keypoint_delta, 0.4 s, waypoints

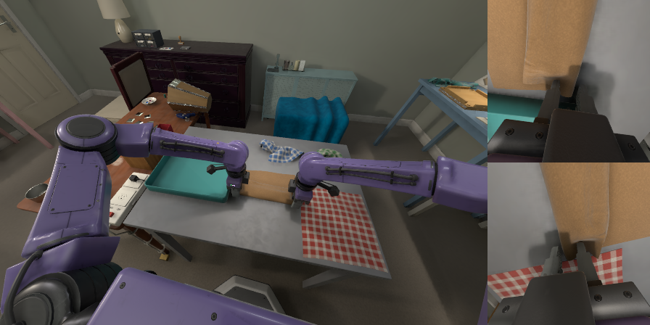R 200 568 302, 0 100 0, 21 0 98, 26. L -26 567 351, 0 100 0, -21 0 -98, 29. Base. Camera 590, 0 75 66, 100 0 0

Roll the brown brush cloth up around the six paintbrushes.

R500506500499501500499501500 L500507499500500501500500501
